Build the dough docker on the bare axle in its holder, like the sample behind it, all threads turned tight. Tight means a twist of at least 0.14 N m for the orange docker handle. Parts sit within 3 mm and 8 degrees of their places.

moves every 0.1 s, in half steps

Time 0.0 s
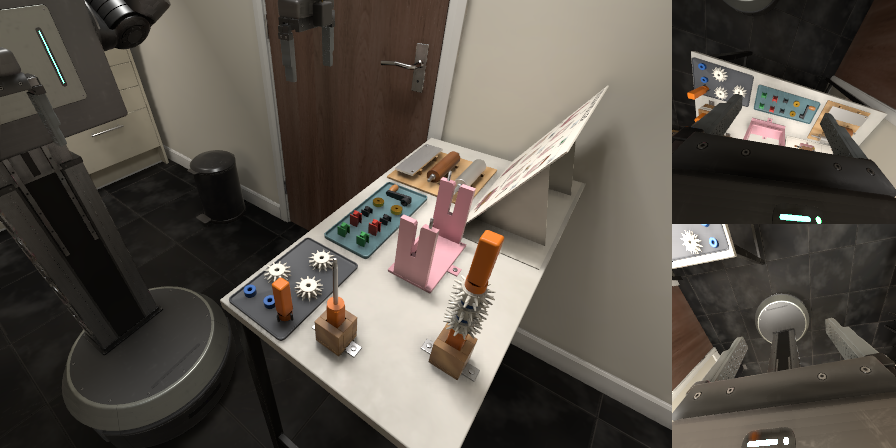C540 R394559359500600500444500417110e347460325 L490555441500600500556500583110e457479494

hold
B505500500
B518500500
B533500500
B545500500
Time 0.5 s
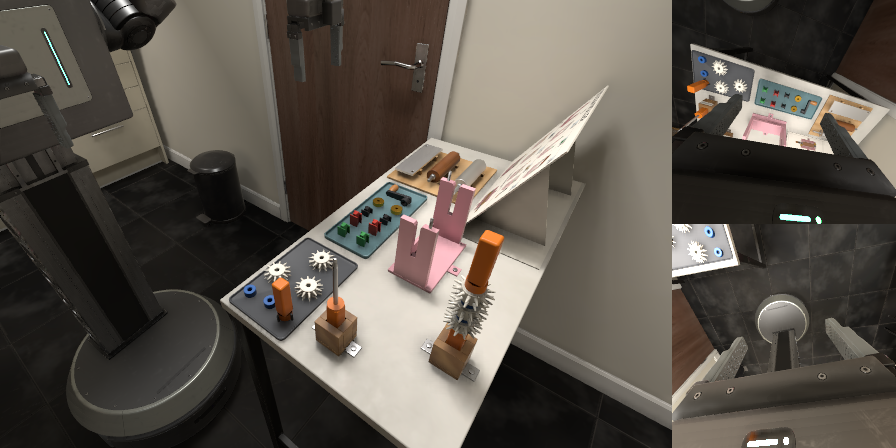C540 R401558355501600499444500417110e353460321 L496555436501600499556500583110e463479490

B551500500
B548500500
B540500500
B525500500
hold
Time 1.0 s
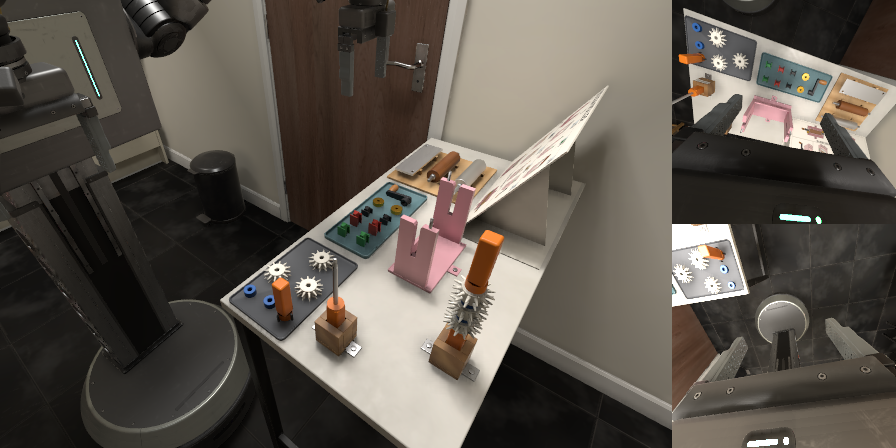C540 R420559342500600500444500417110e372460308 L516556423499600500556500583110e482479477

hold
hold
hold
hold
hold
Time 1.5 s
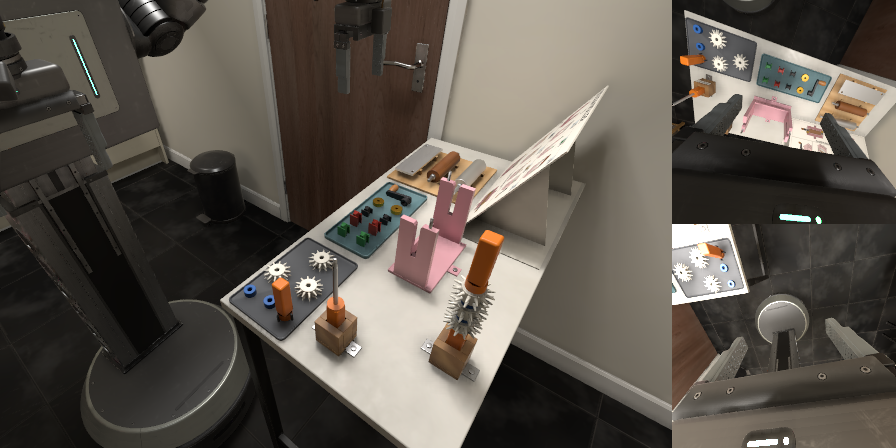C540 R419559343500600500444500417110e371460308 L515556424500600500556500583110e482479477

hold
hold
hold
hold
L496518491504526500497
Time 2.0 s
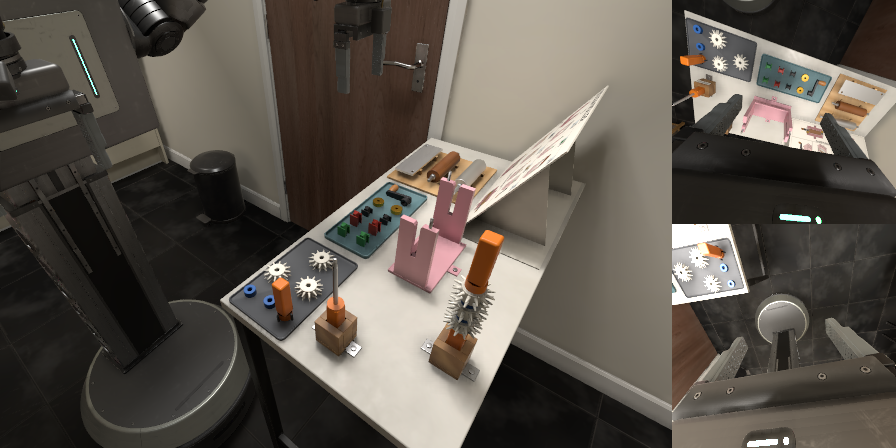C540 R419559343500600500444500417110e372460308 L514556424500600500558500582110e482479477

L488536483510552502493
L483546477512564503500
L482548475514570502495e509502450
L482550475513574501500e505502447
L483552477513574501496e506504449
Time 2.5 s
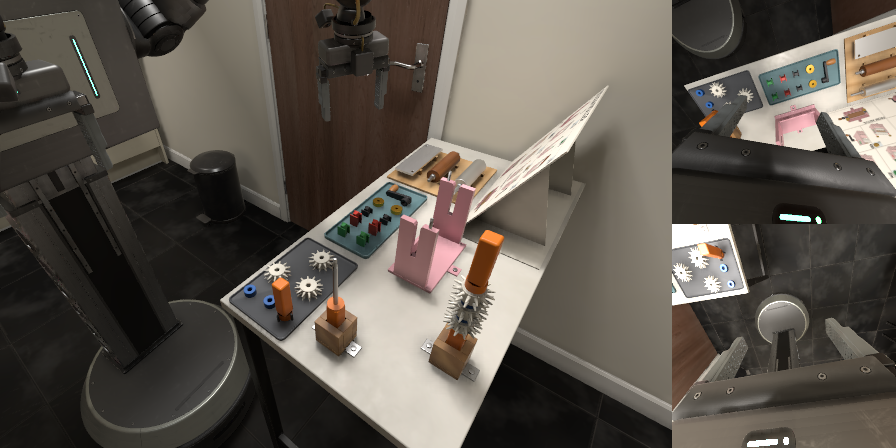C540 R419559343500600500444500417110e372460308 L510569418502599512595494530094e484480465

L483552477513574501500e506506449
L484550474513574501496e507512451
L486550473513574499500e515526459
L488550473512574497496
L486550473511574495500
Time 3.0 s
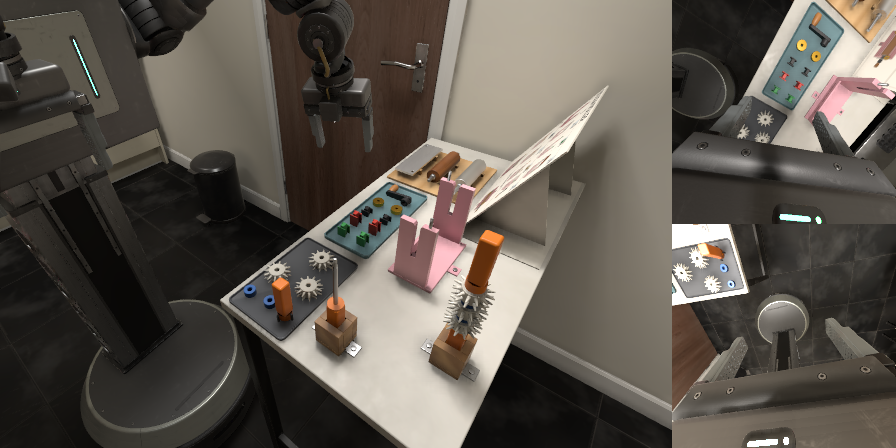C540 R419559343500600500444500417110e372460308 L506583411515597519592494461086e487485452

L485550472510574493497
L487550471509574492500
L487550471508574492500e514536472
L486550469508574492500e518542477
L486550469507574490495e523552483
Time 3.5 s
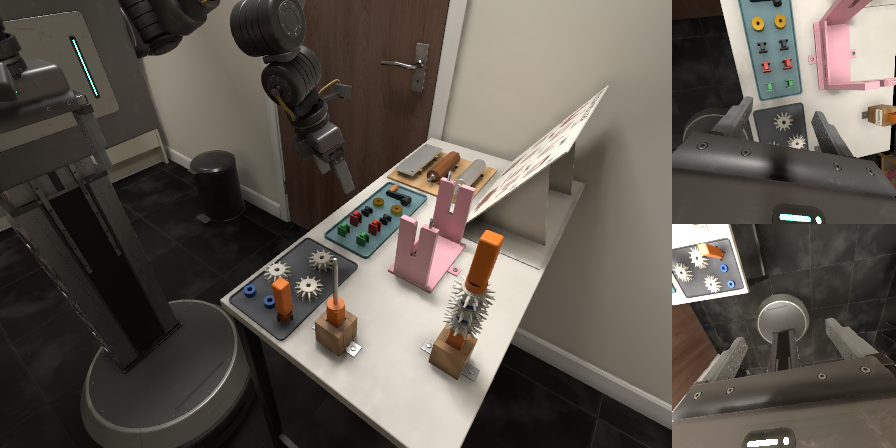C540 R419559343500600500444500417110e372460308 L502597403533594510543494410078e490493443

L486550469506574489500e522552486
L486552467503574488497e516546486
L485550465502572486500e523560498
L483550466502574486497e527570512
L484550468501574488500e527574527
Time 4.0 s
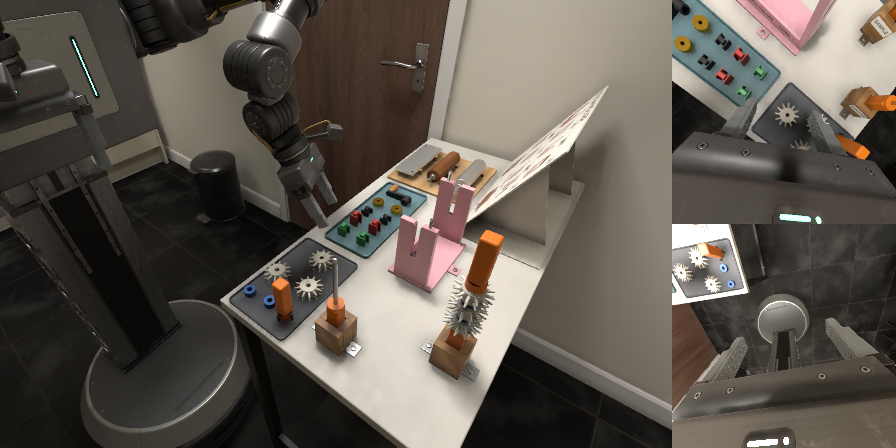C540 R419559343500600500444500417110e371460308 L498611393543589485474497403072e496508441

L484552470499574487500e529586546
L486552473497572488500e528588573
L489550481498568490500
L493540488496556491500
L497526493493538494500
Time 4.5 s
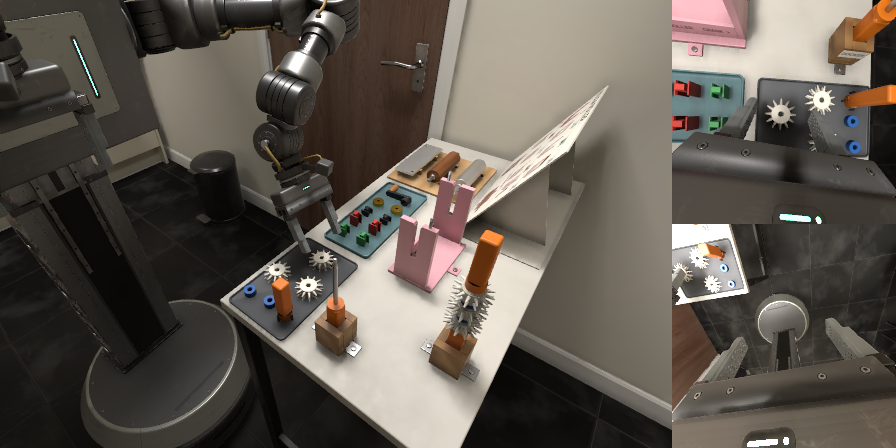C540 R419559343500600500444500417110e371460308 L495623388535585460425500434072e502530458

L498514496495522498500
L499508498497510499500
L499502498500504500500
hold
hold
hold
